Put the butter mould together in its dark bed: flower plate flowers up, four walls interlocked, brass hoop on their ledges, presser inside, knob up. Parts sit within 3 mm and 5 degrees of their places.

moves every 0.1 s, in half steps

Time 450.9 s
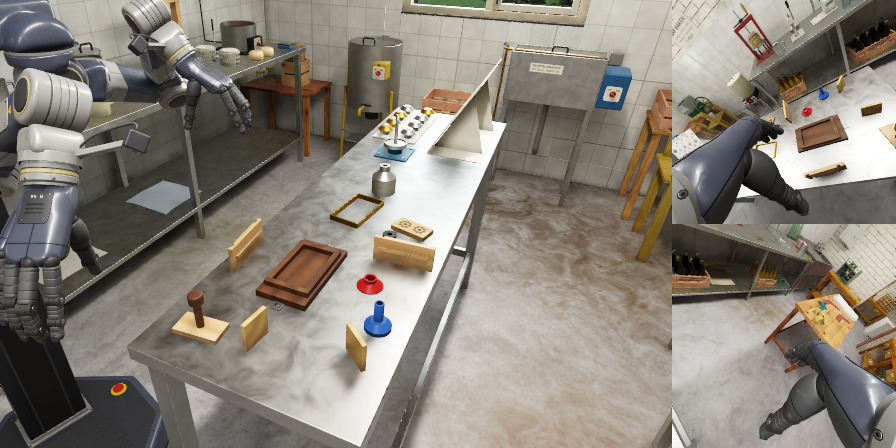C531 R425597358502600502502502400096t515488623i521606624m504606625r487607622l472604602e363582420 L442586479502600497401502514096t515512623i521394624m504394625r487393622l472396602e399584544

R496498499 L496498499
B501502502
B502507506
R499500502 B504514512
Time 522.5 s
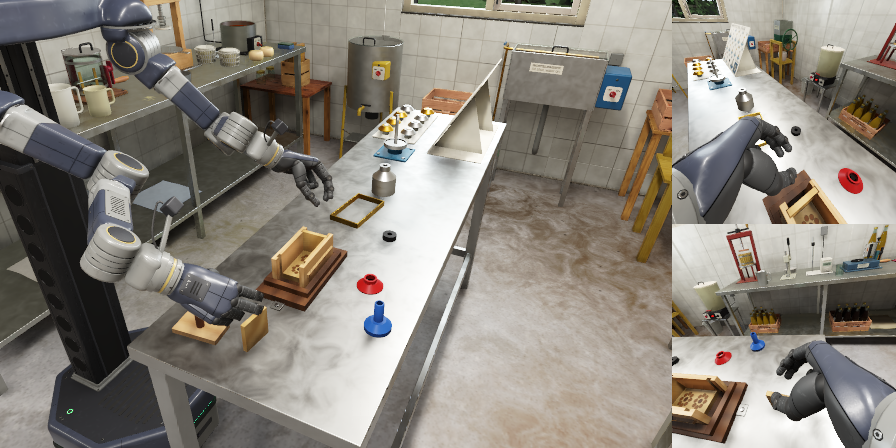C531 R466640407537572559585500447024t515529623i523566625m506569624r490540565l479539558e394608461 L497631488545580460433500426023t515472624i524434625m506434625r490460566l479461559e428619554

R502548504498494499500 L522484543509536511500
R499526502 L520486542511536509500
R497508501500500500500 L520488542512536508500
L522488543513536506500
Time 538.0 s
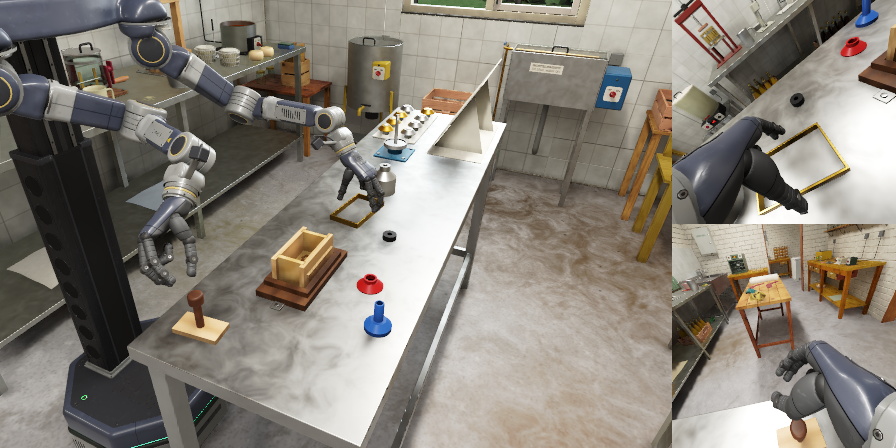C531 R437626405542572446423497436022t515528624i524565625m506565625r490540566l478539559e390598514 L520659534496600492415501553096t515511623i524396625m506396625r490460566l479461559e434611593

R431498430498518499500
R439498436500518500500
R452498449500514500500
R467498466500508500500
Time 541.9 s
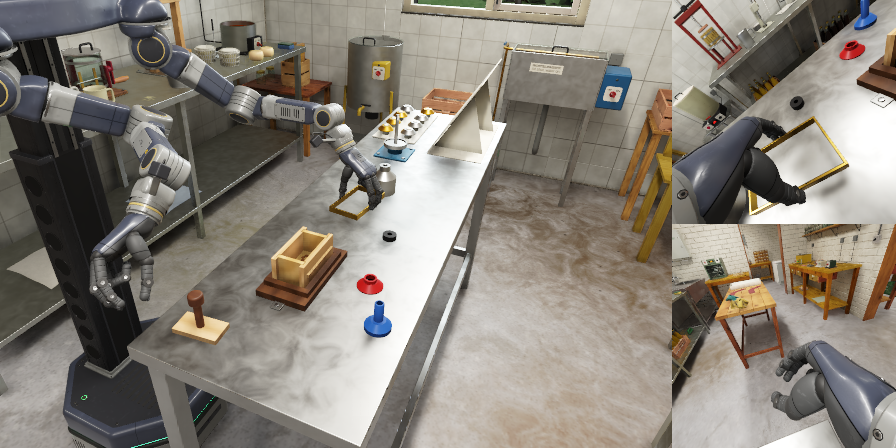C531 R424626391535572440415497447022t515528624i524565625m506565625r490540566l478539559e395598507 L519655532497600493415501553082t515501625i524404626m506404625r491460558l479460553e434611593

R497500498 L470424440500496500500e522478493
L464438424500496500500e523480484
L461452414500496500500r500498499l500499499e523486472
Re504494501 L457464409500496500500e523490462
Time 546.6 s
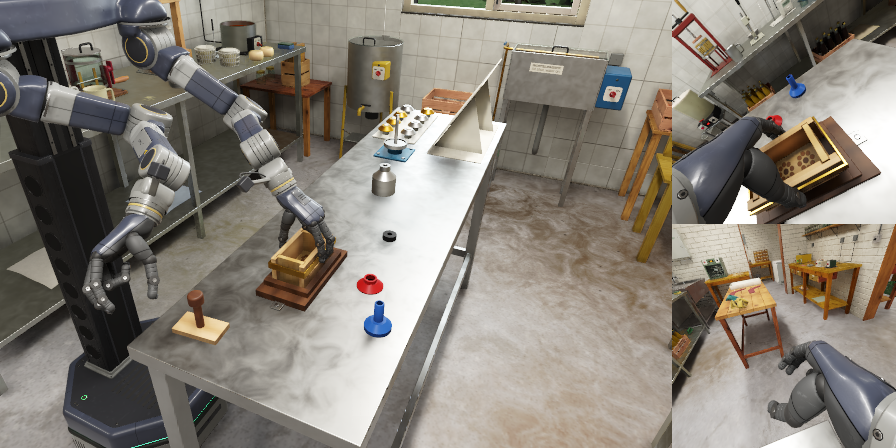C531 R424626391535572441415497447050t515515624i524579625m506579625r490540566l478539559e395598507 L487650462497600492409501541089t515505625i524401626m506401625r490457556l478459551e443606553

L497494501i500497500
Rt500500501 L497476501i500498500
L498458503
L501440510500498500500t500501500m500498500r500502504l500500503e517474504
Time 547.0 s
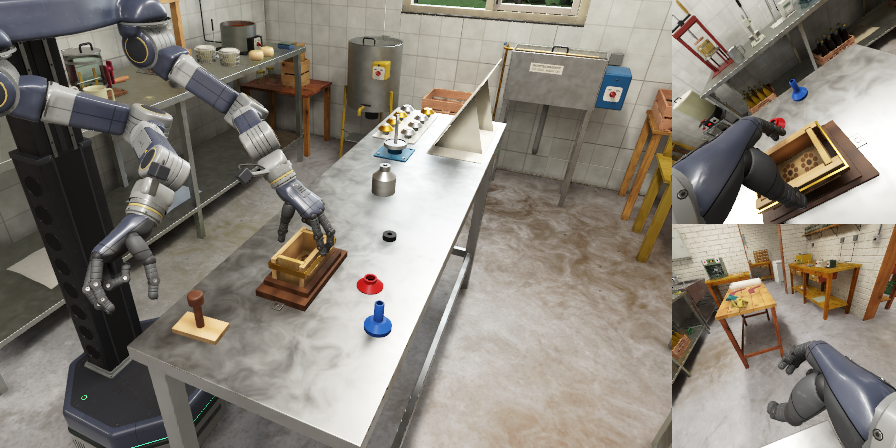C531 R424626391535572441415497447050t515514625i524579625m506579625r490540566l478539559e395598507 L487644462497600492409501541093t515506625i524399626m506399625r490457556l478459551e443605553

R499498504 L502430523500496500500t500502500i500499500r500501503l500501503
R508500517499502497500 L506434552500490500500t500502500m500498500r500502507l501502506
R517500535498504496500 L508444579500484500500t500502500r500501504l500501504
R527502556493506496500 L511458596500480500500i500498500l500500503e504504560
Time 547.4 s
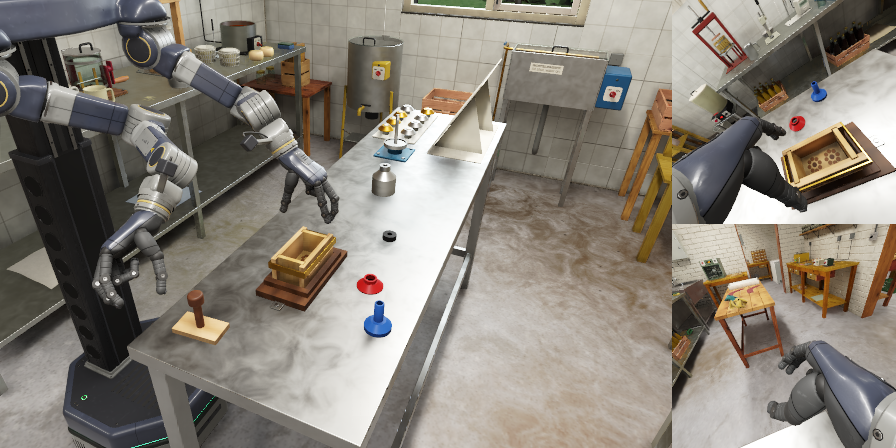C531 R427626396535571439414498448050t515514625i524579625m506579625r490540566l478539559e394598509 L489631475498600491405501532096t515508624i524399626m506397625r490459562l478460556e446602560

R536508572492508494500 L514470603502478501500r500500502l500500502e499506564
R542518578494510494500 L513480604502478501500e491510564
R543526574494508494500 L513484604500478500500r500500502l500500502e486514565
R536540562494506494500 L513488604500480500500r500500502e483514563
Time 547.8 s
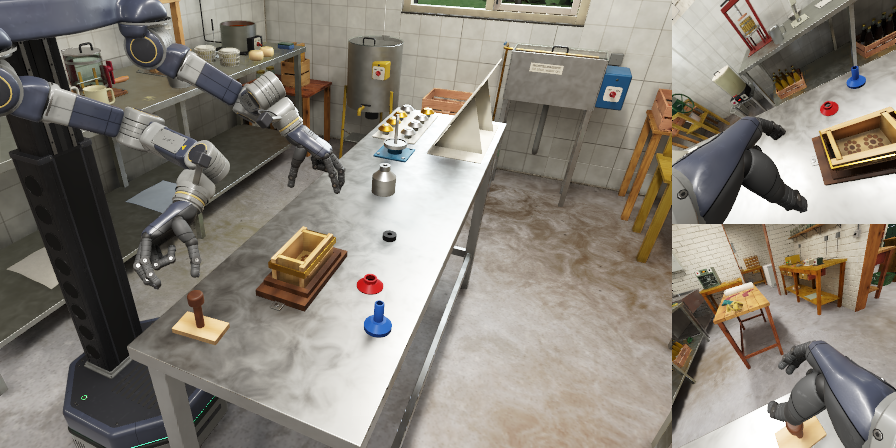C531 R436630412534566433411499454050t515514625i524579625m506579625r490540566l478539559e388602513 L492627498500600491401501516096t514509624i524397625m506397625r490459564l478460559e444605575

R524550547496506495500 L513490604502480501500l501500501e479514561
R513546528 L514492603503478499500r500500502e475512556
R503536509 L512494601503478499500e472512553
R499520502 L512494599500480500500e471512551
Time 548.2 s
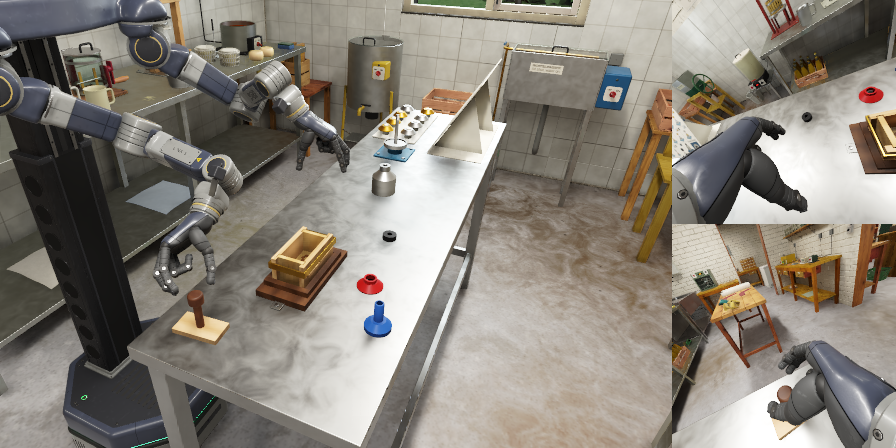C531 R439639417534564431410500456050t515514625i524579625m506579625r490540566l478539559e385605513 L496625521501600492400501500096t514509624i524397625m506397625r490460566l479460559e439608588

L510496590500482500500e473510545
L506498571502484501500
L504498548502490501500
L502498523
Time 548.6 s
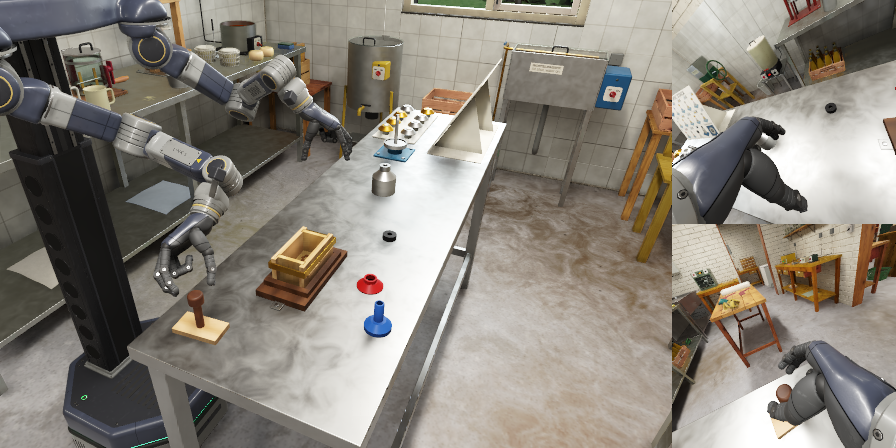C531 R439640417534564431410500456050t515514625i524579625m506579625r490540566l478539559e385605513 L498625535501600492400501491096t514509624i524397625m506397625r490459566l479460559e433610596

L499498504501498498500
hold
L497498498500500500500
hold
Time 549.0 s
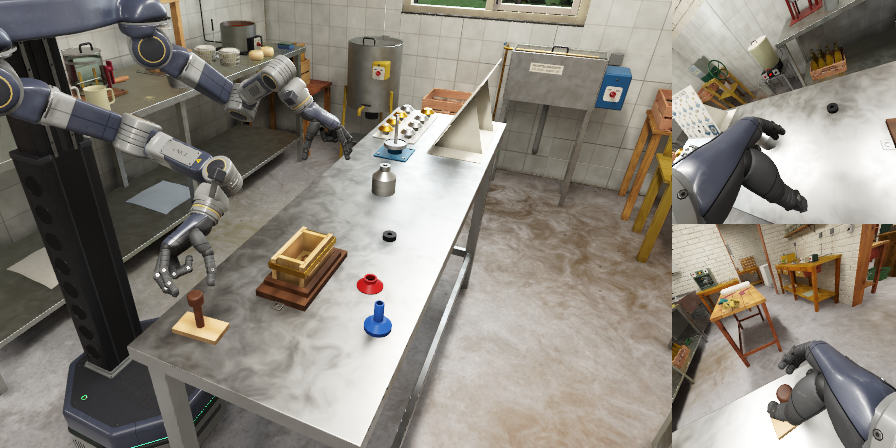C531 R439640417534564431410500456050t515514625i524579625m506579625r490540566l478539559e385605513 L498625535502600492400501490096t514509624i524397625m506397625r490459566l479460559e433610596

hold
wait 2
L497500498
L496500495
hold
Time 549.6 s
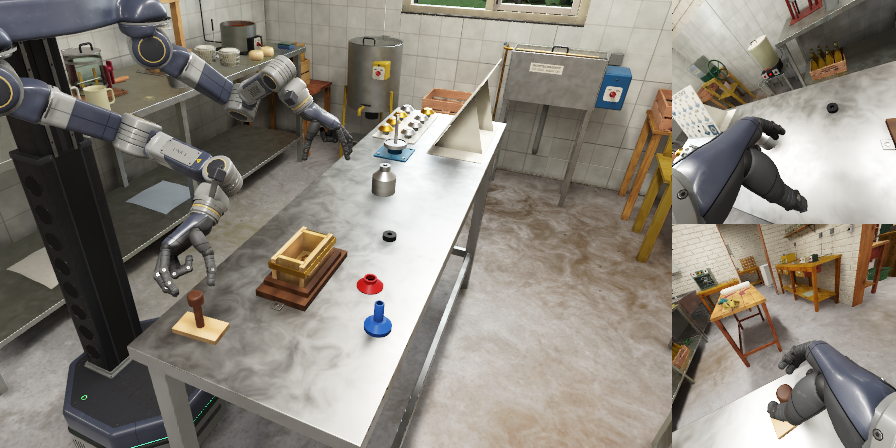C531 R439640417534564431410500456050t515514625i524579625m506579625r490540566l478539559e385605513 L498625535502600492400501490096t514509624i524397625m506397625r490459566l479460559e433610596

hold
L497498501
hold
R498510499500502500500
R497528501
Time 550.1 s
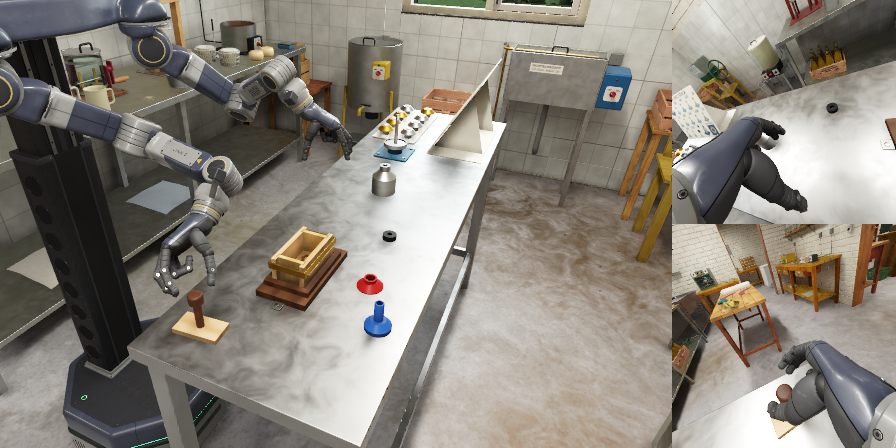C531 R439641417534564431410500456050t515514625i524579625m506579625r490540566l478539559e385606512 L498625535502600492400501490096t514509624i524397625m506397625r490459566l479460559e433610596

R497536501
R497534501
R496522499e503502495
R497510501
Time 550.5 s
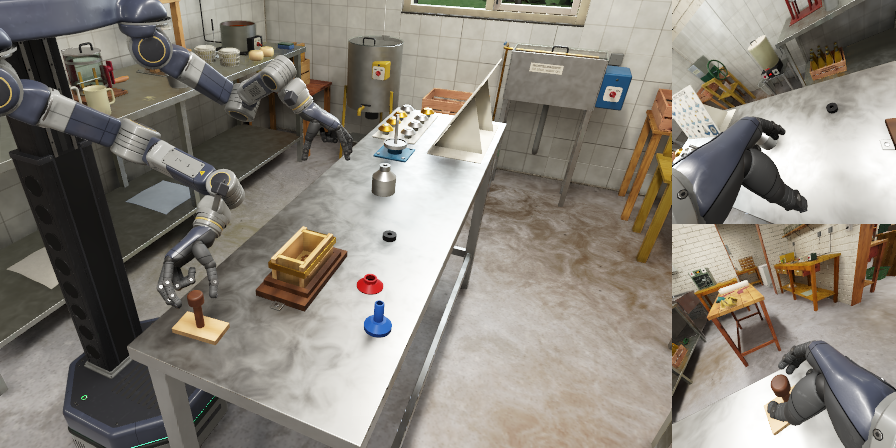C531 R439648417533564431410500457050t515514625i524579625m506579625r490540566l478539559e385608510 L498625535502600492400501490096t514509624i524397625m506397625r490459566l479460559e433610596

hold
R498498499
hold
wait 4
Rt500508500i500491500m500492500
